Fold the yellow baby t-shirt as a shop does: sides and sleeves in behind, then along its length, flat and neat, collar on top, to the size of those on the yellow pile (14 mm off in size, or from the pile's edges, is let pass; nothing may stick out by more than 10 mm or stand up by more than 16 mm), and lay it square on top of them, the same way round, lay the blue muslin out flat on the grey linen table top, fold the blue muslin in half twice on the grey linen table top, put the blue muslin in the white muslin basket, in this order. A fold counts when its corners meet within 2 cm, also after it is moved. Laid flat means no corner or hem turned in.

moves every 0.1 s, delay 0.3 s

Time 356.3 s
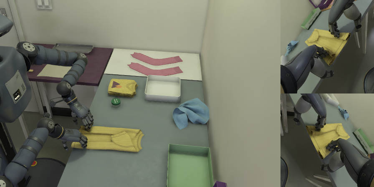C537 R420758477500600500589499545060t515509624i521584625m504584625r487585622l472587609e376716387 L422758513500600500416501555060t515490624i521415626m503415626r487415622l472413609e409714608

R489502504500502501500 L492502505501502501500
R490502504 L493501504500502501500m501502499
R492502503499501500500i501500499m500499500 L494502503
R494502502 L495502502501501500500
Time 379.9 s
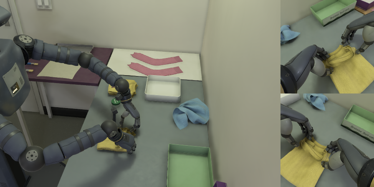C537 R481752475473589536596526507041t515519625i521574625m504575625r487575622l472577609e402704412 L484752503466590471408474529040t515481624i521426625m504425625r488425622l473423609e424698584

hold
L500499500
hold
R499499500 L500498501
R499498499 L500498501
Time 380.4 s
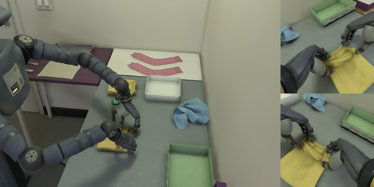C537 R481752475474590536597524508041t515519625i521574625m504575625r487575622l472577609e402704411 L484752503467590471408475529040t515481624i521426625m504425625r488425622l473423609e423699584

R500497499 L500497502
R500497499 L500497502
R500497500 L500496502
R500496500 L499496501
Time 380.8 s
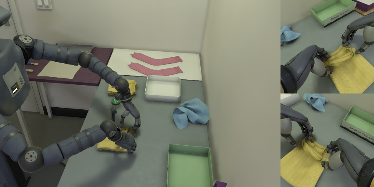C537 R481751475474590536597525508041t515519625i521574625m504575625r487575622l472577609e402704411 L485751504467590471408475529040t515481624i521426625m504425625r488425622l473423609e423698585

R499496500 L499495501e501495503
R499496499 L500495502
R499495499 L500495502
R499495500 L499495502
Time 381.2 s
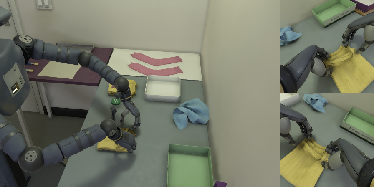C537 R481750475474590536597525508041t515519625i521574625m504575625r487575622l472577609e402703411 L484749504467590471408475529040t515481624i521426625m504425625r488425622l473423609e423698586

R499496500 L499494503
R499496500 L498495503
R499495500 L498496503
R499496500 L498496502
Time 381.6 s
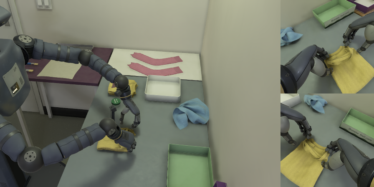C537 R480748474474590536597524508041t515519625i521574625m504575625r487575622l472577609e402703410 L484747505467590471408475529040t515481624i521426625m504425625r488425622l473423609e424696587

R499497500 L498496502
R498497500 L498498502500501499500
R498497501498499497500 L497499502501505497500
R498498502497497494500 L496500502501511495500
